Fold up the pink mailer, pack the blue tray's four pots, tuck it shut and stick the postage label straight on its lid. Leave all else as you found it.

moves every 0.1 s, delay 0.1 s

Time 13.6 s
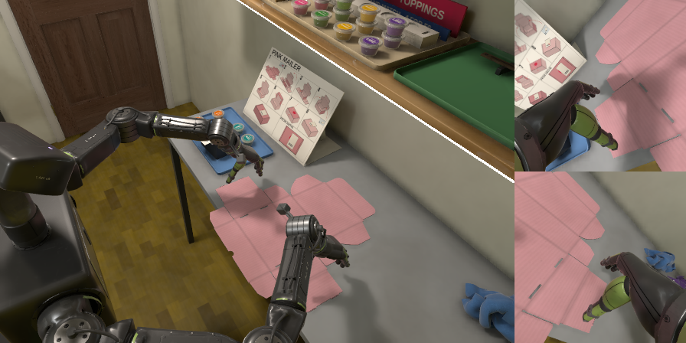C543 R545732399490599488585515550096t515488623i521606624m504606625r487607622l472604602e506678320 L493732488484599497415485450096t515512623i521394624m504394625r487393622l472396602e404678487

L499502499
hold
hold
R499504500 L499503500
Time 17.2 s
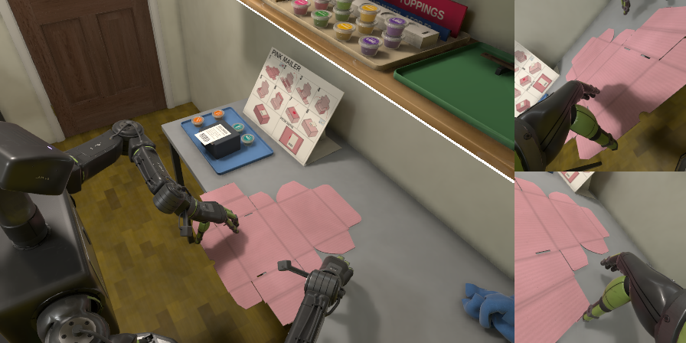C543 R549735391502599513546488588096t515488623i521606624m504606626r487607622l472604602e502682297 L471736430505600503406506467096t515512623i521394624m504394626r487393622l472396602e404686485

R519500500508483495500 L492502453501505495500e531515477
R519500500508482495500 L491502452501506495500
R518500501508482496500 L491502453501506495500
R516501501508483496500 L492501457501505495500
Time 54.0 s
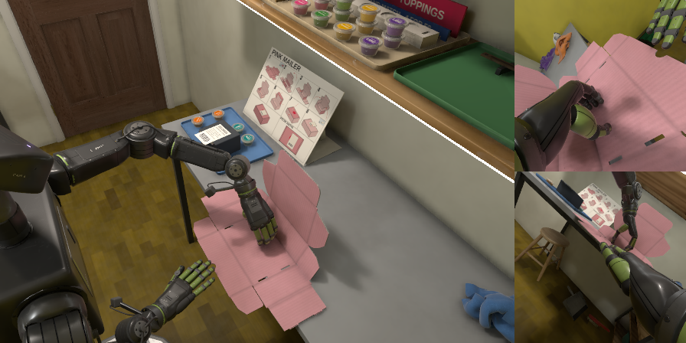C543 R452758395528587540550451571030t555604574i527643597m504654602r483645598l460623585e427737282 L502740438511599505454500589044t515482624i521424625m504423625r487423622l472421609e417677473

R504528490507499495500 L499513500
R503517493
Li500498501
Li500497501
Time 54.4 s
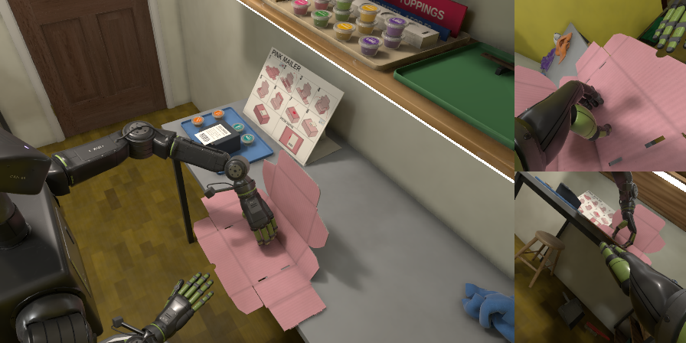C543 R453769392534581548547441566030t555604574i527643597m504654602r483645598l460623585e417735278 L502740437512599506453501588044t514484624i521425625m504423625r487423622l472421609e418677473

Lt501498500
hold
Lt502498500i501496502
R502500500
R504501500 Lt502497500
Li500494501
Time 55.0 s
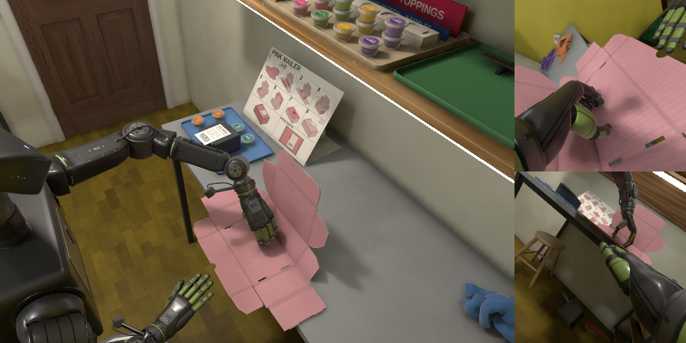C543 R453769392534581548547441566030t555604574i527643597m504654602r483645598l460623585e417735278 L502740437512599505454501589044t515484624i521426625m504423625r487423622l472421609e417677473

R502500501
Li500494501
Li501493501
R504500503 Lt502497500
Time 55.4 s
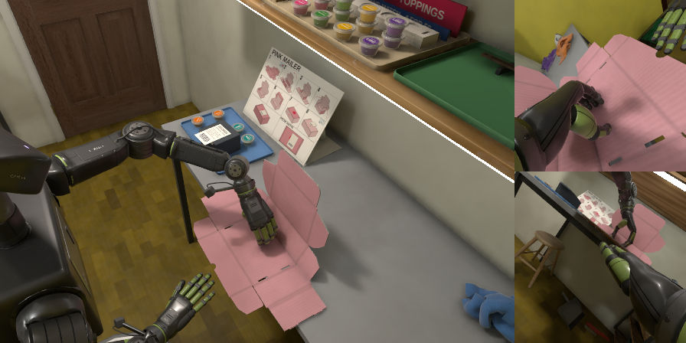C543 R454769392534581548547441566030t555604574i527643597m504654602r483645598l460623585e418735278 L502740437512599505454502589044t515483624i521425626m504423625r487423622l472421609e417677473

R515499509
R523497513
R521491511 Li500493500
R513485507500501501500
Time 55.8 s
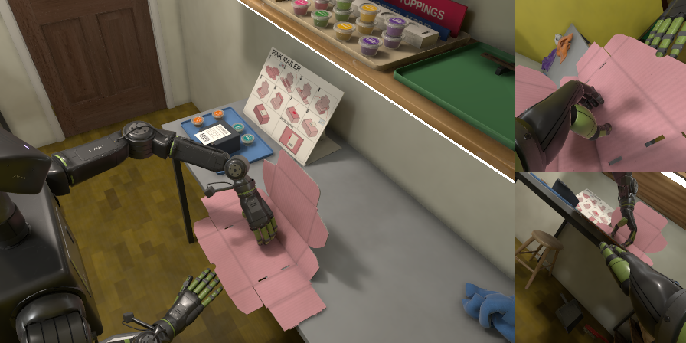C543 R461767396534581548547441566030t555604574i527643597m504654602r483645598l460623585e425737282 L502740437512599505453502589043t515482624i521425625m504423625r487423622l472421609e417677473

R506481504499501501500
R502477502499502501500m500501498 Li500493501
R504473503498503501500m500501498
R507471506497503502500r499502498 Lt501499500
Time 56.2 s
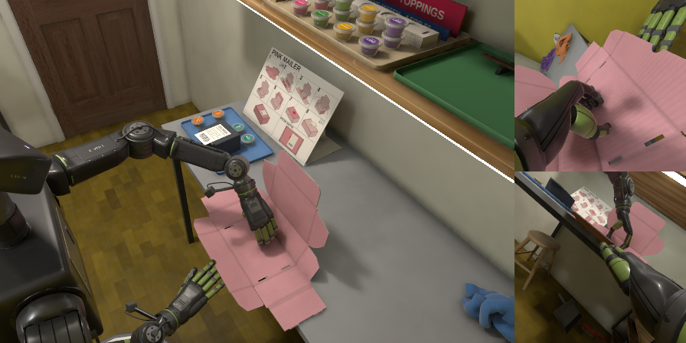C543 R462760397534583545550444566028t555604574i527643597m505650606r483643600l460623585e429737283 L502740438512599505454501589043t515482624i521424625m504423625r487423622l472421609e417677473

R512471509496504503500e523505520
R517472512495504504500r500503496
R521475514494504505500m500506493r500506493
R522479514491503507500m500507492
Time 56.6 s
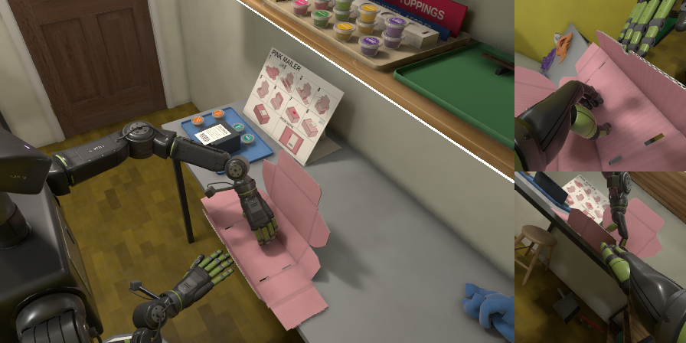C543 R467749400531588537557452567026t555604574i527643597m505647608r483642601l460623585e438739291 L502740438512599505453501588043t515482624i520424625m504423625r487423622l472421609e417677473

R520484512489502510500m499508491r499504495 Lt502500500
R517489509487501512500m498507492r500499500
R514492507487501512500m498505495r500498502
R512493506487501512500m498504495 Li502493502
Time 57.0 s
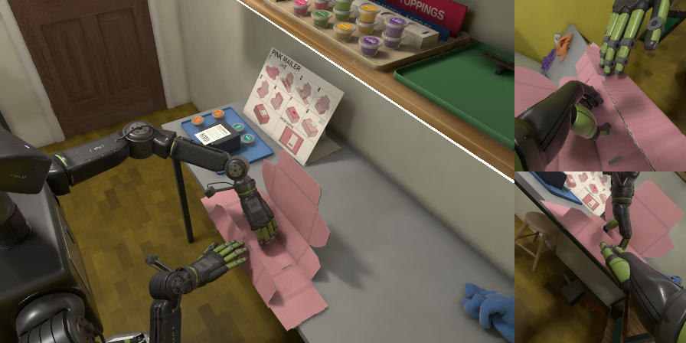C543 R473743404518596520564473572030t555604574i527643597m505654600r482646596l460623585e450740307 L502740438512599505453501588043t515482624i520424625m504423625r487423622l472421609e417677473

R511495505486501513500m498502498 Lt502501501
R510496505487500512500m498504496
R507498503 Lt501501501
R505502501498501502500m499502497 Li502492500
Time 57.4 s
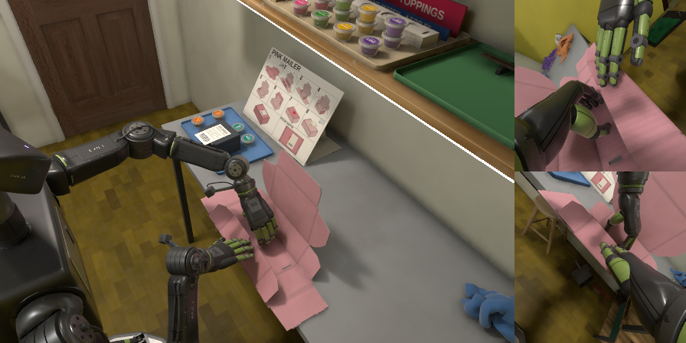C543 R476740405504600504566495575030t555604574i527643597m504655600r482645597l460623585e459737322 L502740438513599505453502588043t516482625i521424626m504423625r487423622l472421609e417677473

R502506499504501497500m499502497
R498507498509501492500m498502498 L498514499501501502500t500502500
R495508496512501490500
R492508496512501490500 Lt500503500
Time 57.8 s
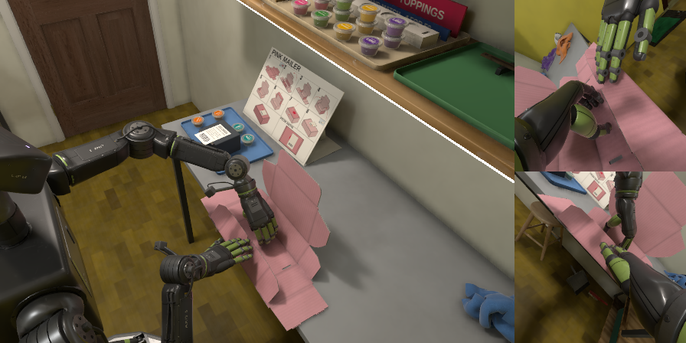C543 R475742405515598516564478573032t555604574i527643597m504658597r482645597l460623585e454739313 L502740438512599505453501588043t516481625i521424625m504423625r487423622l472421609e418677473

R490508496511501490500m499498503e479505469
R488504497509501492500 Lt499503500
R484498499503501498500m499497503
R481493502497502504500
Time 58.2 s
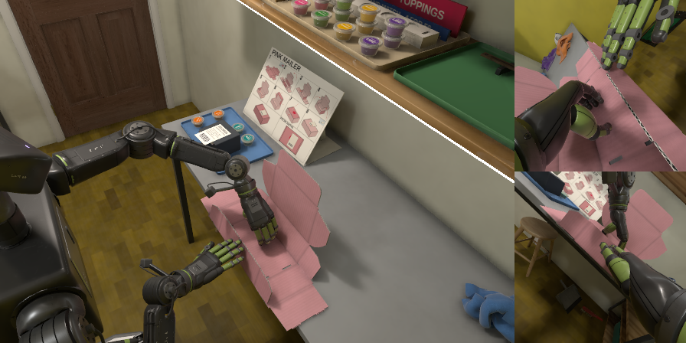C543 R470743404525593528562462569031t555604574i527643597m504656599r482645597l460623585e447740305 L502740438512599505453501588043t516482624i521424625m504423625r487423622l472421609e418677473

R481490504494502506500m500498502
R484486504493503506500m501499501
R492479503492504508500 Lt499503501
R501473501492504510500m504501500 Lt498503501
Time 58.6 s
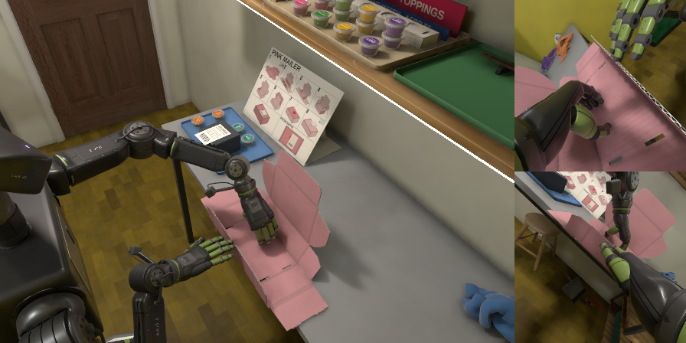C543 R462736404517597518569475568029t555604574i527643597m501653602r482645597l460623585e445743320 L502740437512599505453501588044t516482624i521424625m504423625r487423622l472421609e418677473

R512471495492504510500m505501500
R520473488494505509500m502500500e530485527
R530480480499505508500m501501499e540482495
R538486473504505506500e532486474
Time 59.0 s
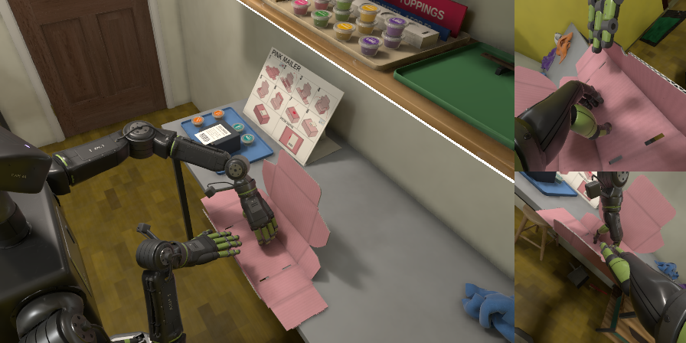C543 R468726401506599510575489565029t555604574i527643597m505653603r482645597l460623585e452739332 L502740438512599505453501588043t516482625i521423625m504423625r487423622l472421609e418676473

R541489470505506505500m499502498e517493470 Lt498505500i501493501
R540489471505506505500m499501498
R540490471505506505500 Lt497504500
R540490471506506505500m500499501
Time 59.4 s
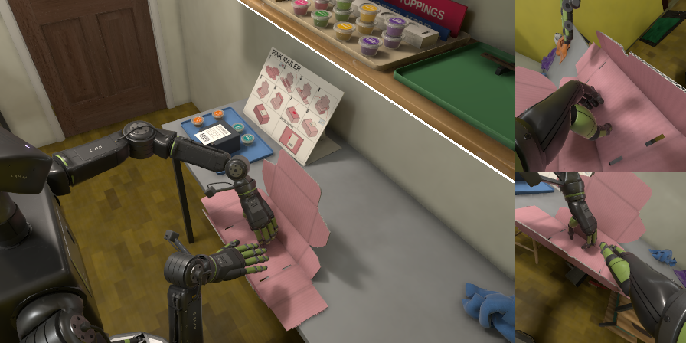C543 R485721388499599517581491558030t555604574i527643597m504655601r482645597l460623585e461735321 L502740437512599505453501588044t516483624i521425625m504423625r487423622l472421609e417677473

R540490471506506505500e511490472
R534491475505505504500e513488472 Li501491501
R519495486e507493485
R506498497e502498496 Li502491501
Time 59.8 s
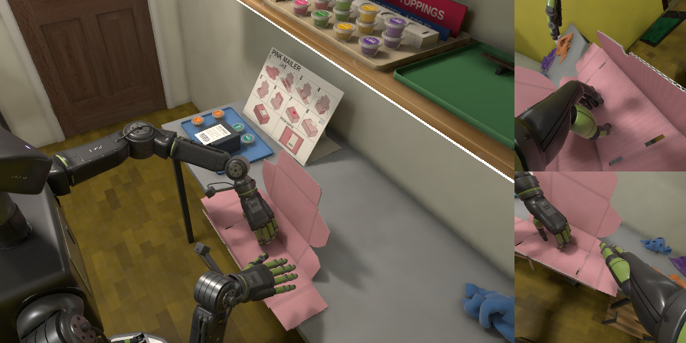C543 R501717377494597525586493551030t555604574i527643597m504654602r482645597l460623585e466731309 L502740437512599505453501588044t515483624i521425625m504423625r487423622l472421609e417677473

Re500499500
Li502490501
hold
Lt497504500
R500501500
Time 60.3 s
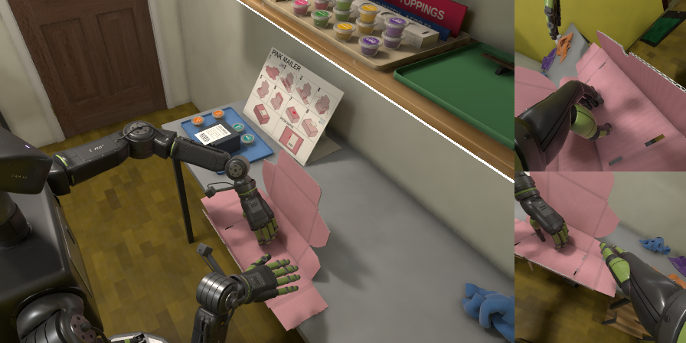C543 R501717377494597525586492550030t555604574i527643597m504653602r482645597l460623585e466731309 L502740437512599505453501588044t515483624i521425625m504423625r487423622l472421609e417677473

R499501500
hold
Li502489501
R501500501500500501500 Lt497503501
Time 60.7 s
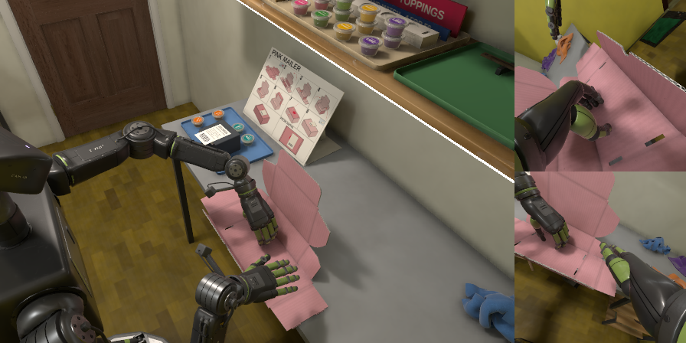C543 R500717377494597525586492550030t555604574i527643597m504653602r482645597l460623585e466731308 L502740437512599505453502588044t515483624i521425625m504423625r487423622l472421609e417677473

hold
Rt506497502i499497503m500499501
Rt521476515i498488512m500491508r501497504l500499501 Li502489500
Rt519447533i496477520m500479516r502489511l502496504
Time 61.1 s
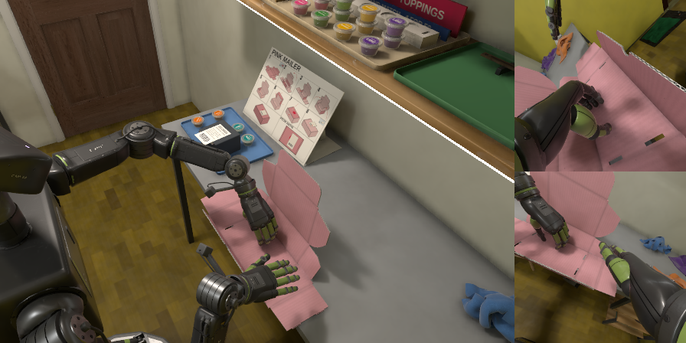C543 R501717377493597525586493550032t564597579i526639602m504650605r482644598l460623586e466731309 L502740438512599505453501588044t515482625i521424625m504423625r487423622l472421609e417677473

Rt491421544i496469521m500468517r504473520l506490511 Lt497504500
Rt447412534i497477514m500469514r504473517l509488511
Rt448438516i498486507m500479507l509488510 Li501492501
Rt463470502m500487503r501487505l505494505 Li501493501
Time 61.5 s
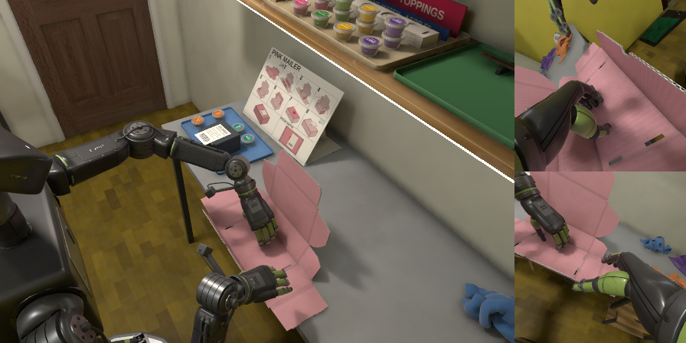C543 R501717377493597525586493551088t542510626i522610623m504616624r487617618l468610598e466731309 L502740437512599505453501588045t515483625i521422625m504423625r487423622l472421609e418676473

Rt485486497l502496503
Rt492499499i500497501m500494500r500492502l501496502 Li501493501
R506514505501500498500t496501500i500496501m500494500r500493500l501495503 Lt498503500
R513533512502500496500 Li501493501
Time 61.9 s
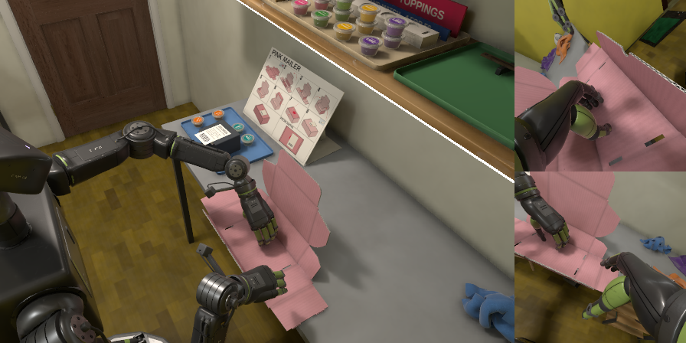C543 R501718377494597525586492550096t516492624i521603625m504605625r487605622l472603603e466731309 L502740437512599505453501588045t514483625i521422625m504423625r487423622l472421609e418677473

R517542516502500495500t499504501m499500500 Li501494501
R520540518503500495500t500501500i500505499m499499500l500502499
R523525517503502497500t500502500m500499500l500499500
R527505514503505500500t500505501i500503499m500497500 Lt499502500
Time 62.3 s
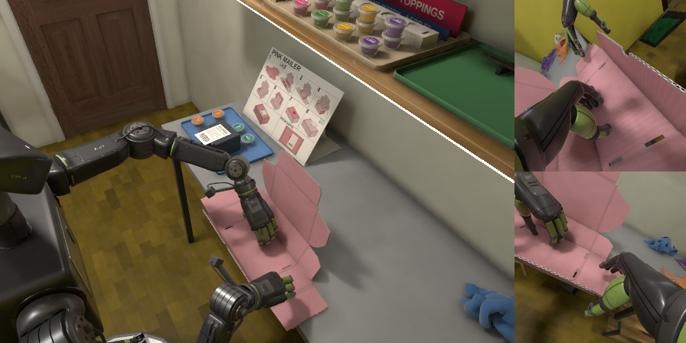C543 R510735385500596529586485549091t515495625i521600626m504602625r487602621l472602604e457737307 L502740437512599505453502588045t514484624i521423625m504423625r487423622l472421609e417677473

R526495514503510503500t500498500m500499500 Li501494501
R522495514503516506500
R515497514503519508500t500496499 Lt499501500
R510499515502522509500
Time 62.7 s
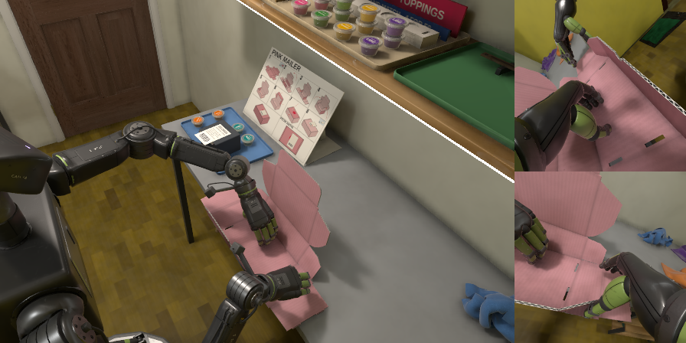C543 R519733390499594533594490533092t514492624i521597627m504601625r487602621l472600604e460736316 L502740437512599504453502588046t514484624i521423626m504423625r487423622l472421609e417677473

R504500516501523508500e504496529 Li500495501
R497500517500522507500e509493519
R490501519500517507500t503500500e512491513
R484502523500510507500t504500500e513490511 Lt500500501
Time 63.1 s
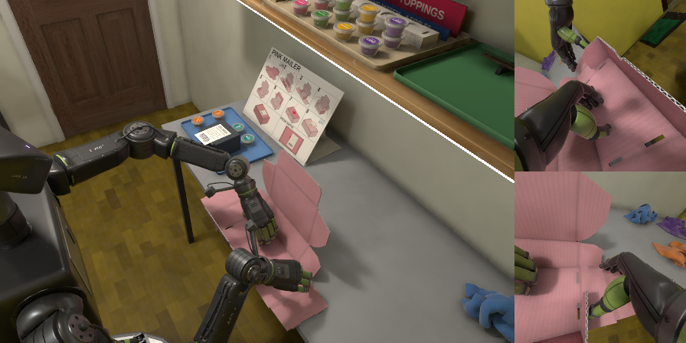C543 R519733398499594534600502499091t512493624i521597627m504601625r487602621l472600604e464733329 L502740437512599504454502589046t514484624i521423626m504423625r487423622l472421609e417677473

R487502519500504506500t505500500e509492508
Re504497503 Li501495500
R508499490500496498500
R521498473500489494500 Li501496500
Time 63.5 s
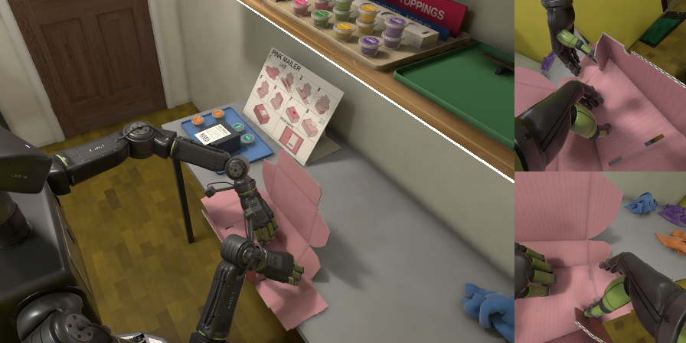C543 R515734403495594534600506496090t517493624i521597627m504601625r487602621l472600604e466731331 L502740437512599505454501589045t514483625i521422626m504423625r487423622l472421609e417677473

R525499466501479494500t500499500 Lt500501500i501497500
R522501467502470498500t499499500 Li500498501
R524502473503465501500t498500500
R529501481503464502500
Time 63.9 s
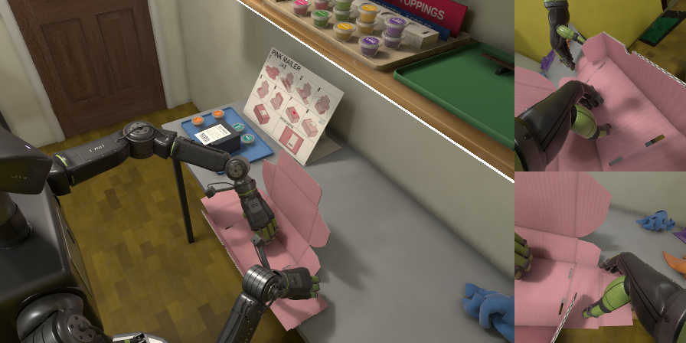C543 R526734388485593533592502538092t516492624i521597627m504601625r487602621l472600604e471727310 L502740437512599505454501589046t514484625i521423625m504423625r487423622l472421609e418677473

R533500490502469503500 Lt501499500i501497501
R534501498501475504500
R533502504501478504500
R525502511501480504500
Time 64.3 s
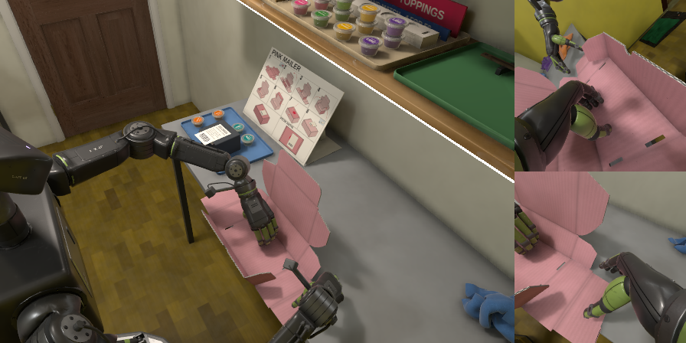C543 R539735385468591526572505570091t515493624i521597627m504601625r487602621l472600604e480718311 L502740437512599505454502589046t515484625i521423626m504423625r487423622l472421609e417677473

R513503521500484504500 Lt501498499
R498504524499492502500 Li500498500
R483503519499502499500
R472502509500511496500 Lt501497500
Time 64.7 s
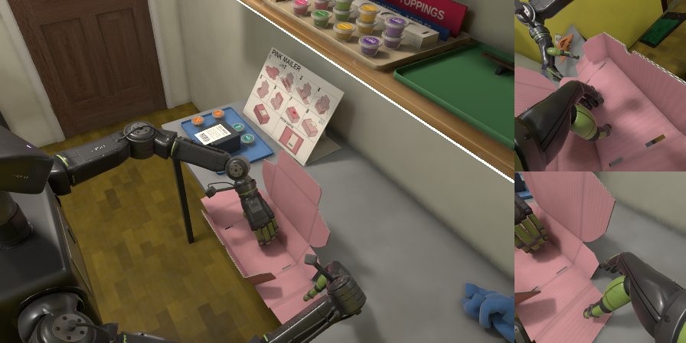C543 R542736393459589520557508582091t515493624i521597627m504601625r487602621l472600604e488708324 L502740437512599504454502589046t515484624i522423625m504423625r487423622l472421609e417677473

R467501501500516494500i501507498 Li499501501m500501500
R465502498501519492500 Lt501493500i499504500m500502499
R464503501502520489500i501506498 Lt501491500i500505500
R466503508503516489500i501502498 L497513502
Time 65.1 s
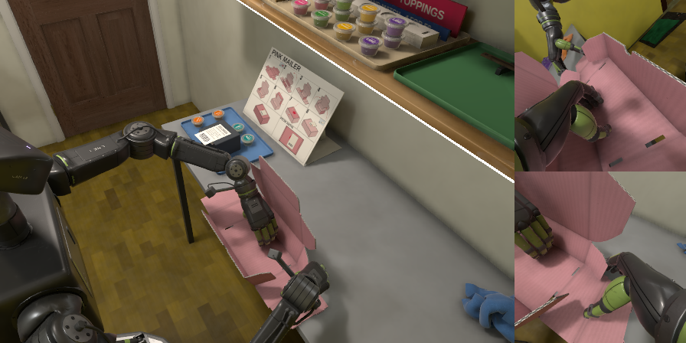C543 R528737394476593529577500564094t515493624i521604625m504601625r487602621l472600604e478721314 L502740437512599504454502589045t514484624i521424625m504425625r487423622l472421609e417677473

R472502518502509494500i501501499 Lt501492500i500504500
R478501526501503498500i501501498
R481501530 Lt501495500i500503500m500500501
R481500532i501501498 Lt501497500m500499501
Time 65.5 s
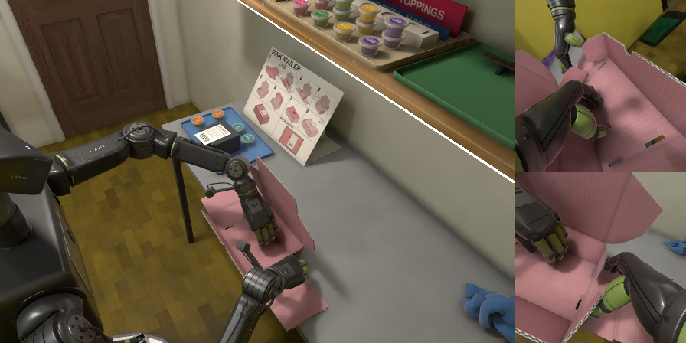C543 R516738403489593534584491554094t514493624i520604624m504601625r487602621l472600604e468730315 L502740437512599505454501589044t514483624i521424625m504425625r487423622l472421609e418677473

R481500532i502499499 Lt501497500i500502500
R484500527t504500501i502498500 Lt501498500i500501500
R492500515t504499500i501497501
R501500500t503499500i501497502
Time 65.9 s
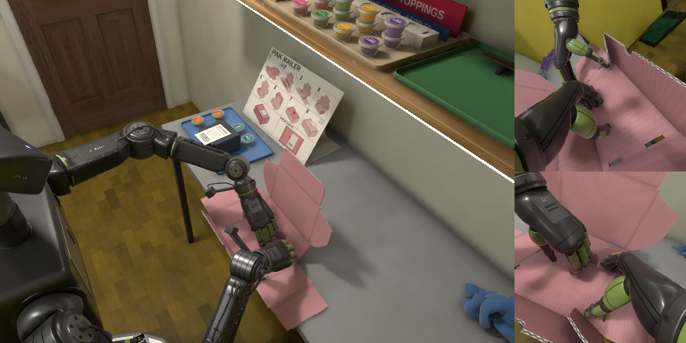C543 R510738413488593534583491554092t514493624i522601623m504601625r487602621l472600604e467731322 L502740437512599505454501589044t514483624i521423625m504425625r487423622l472421609e418677473

R511499483
R517498472i500499501
R519497469i499502500
R518495471499499500500t499509500i499489500m500490500r500489500l501487505
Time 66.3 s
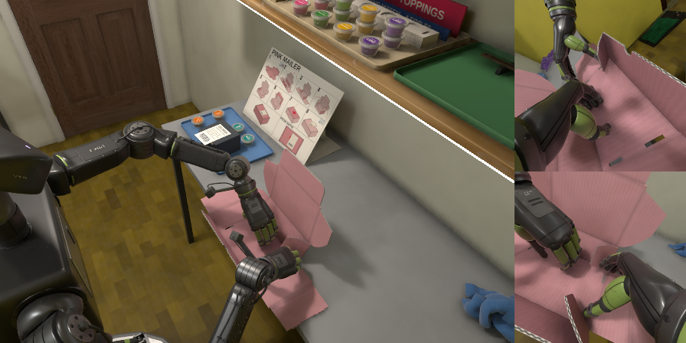C543 R516737404488593534583491555092t516493624i522599625m504601625r487602621l472600604e469730315 L502740437512599505454501589044t514483624i521423625m504425625r487423622l472421609e418677473

R517492473498495499500t499512500i499487500m500488500r500487500 Lt501498500
R514487478497488499500t499511500i500488500m500488500r500487500
R508479487496480498500t499508500i500495500m500495500r500494500
R504473494494474497500t500504500m500495500r500496500
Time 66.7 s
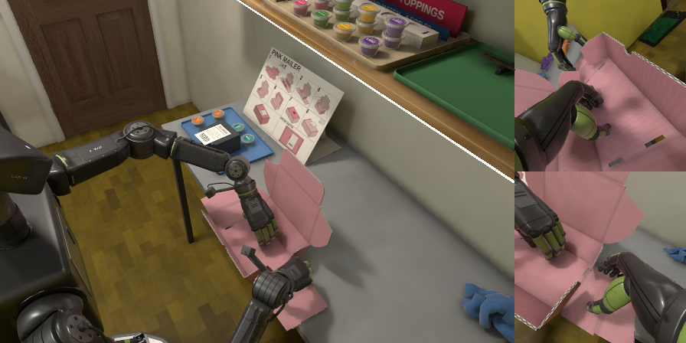C543 R521733394485595529575492565066t515505625i521586625m504588625r487587621l473588609e472726309 L502740437512599505454501589044t514483624i521423625m504425625r487423622l472421609e418677473

R502471496493471497500t500501500m500499500l500499500 Lt501497500
R502470496494471498500t501511500i500493500m500496500
R501471496494471498500t500501500i500499500m500499500
R501475497495476498500i500502500
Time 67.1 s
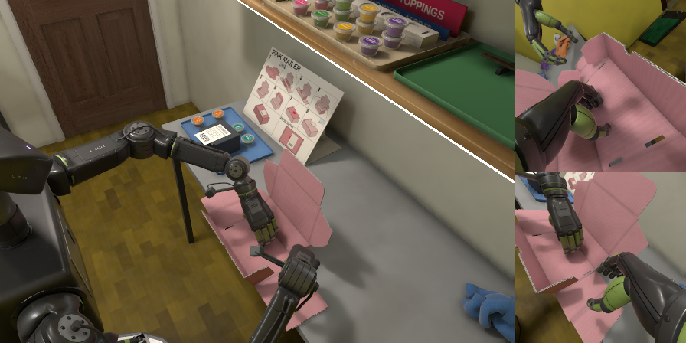C543 R522719391480597510535498594054t516513625i521581625m504584625r487585621l473587609e486710313 L502740437512599505454501589044t514483624i521423625m504425625r487423622l472421609e418677473

R500486499497487499500
hold
hold
L497504502
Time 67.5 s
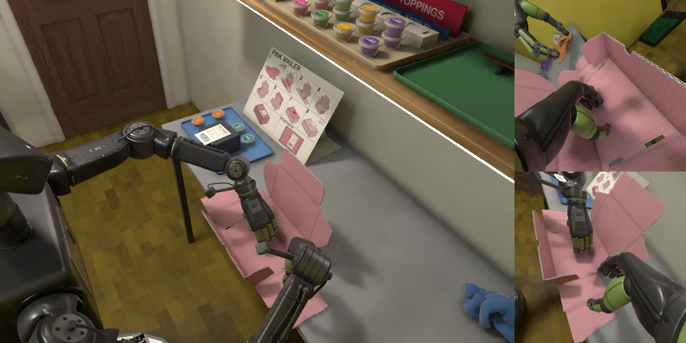C543 R522715390479598505524500597060t515509625i521584625m504584625r487585621l473587609e488706315 L502740437512599505454501589044t514483624i521423625m504425625r487423622l472421609e418677473

L497494502501499501500t501498500m500499500r500499500l500499500
L497479501t501503500i501499500m500497500r500497500l500497500
L497464499t500506500i500496500m500495500r500496500l500495500e498480504
L495456500t500506500i500495500m500495500r500496500e497475505
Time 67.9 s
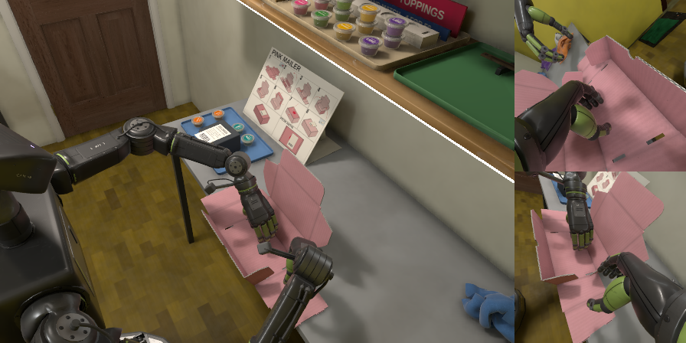C543 R522715391479598505524500597060t515509625i521584625m504584625r487585621l473587609e488707315 L502732437511599506453500588047t515484624i521422625m504421625r487420622l472418609e416671474

L494455503499498500500t500506500i500495500m500495500r500496500l500496500e495477505
L489464509497490501500t500516500i500485500m500485500r500485500l500490498e484480512
L482477516494481503500t501517501i500483501m500481500r500484499l500486496e476484518
L477485521492475503500t500515500r500486499e467487522
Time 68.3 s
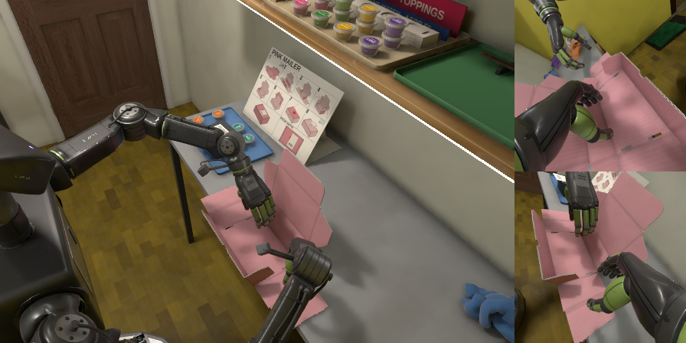C543 R522715390479598505524500597060t515509625i521584625m504584625r487585621l473587609e488707315 L498718440509599504444502583071t515496625i521410626m504410626r487409622l472410608e412664477

L474490523491473503500i500493500r500492500e462489522
L472493523491472503500r500496500l500498499e462489519
L472494523491472503500e460486516
L472493524491472504500
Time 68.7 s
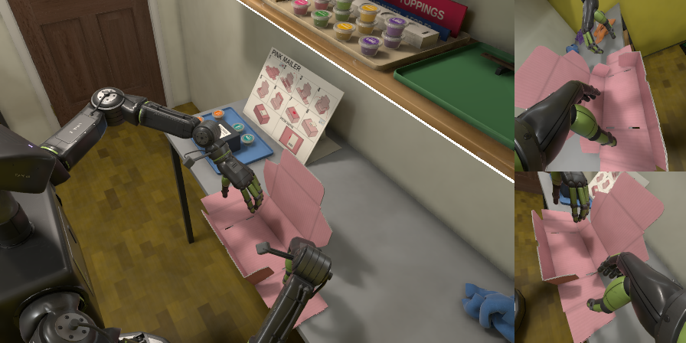C543 R522715390479598505524500597060t515509625i521584625m504584625r487585621l473587609e488707315 L487714449506600493415509552093t515507624i521399626m504400625r487399622l472401605e396658487

R498499502500498499500t500504500i500495500m500495500r500495500l500494500 L473494522492473504500
R492501517501487494500 L480497513494478501500
R485502532502476490500i500495500m500495500r500495500l500494500 L487499503497484499500
R481503539502472488500t500504500i500496500m500496500r500496500 L490501499499487499500
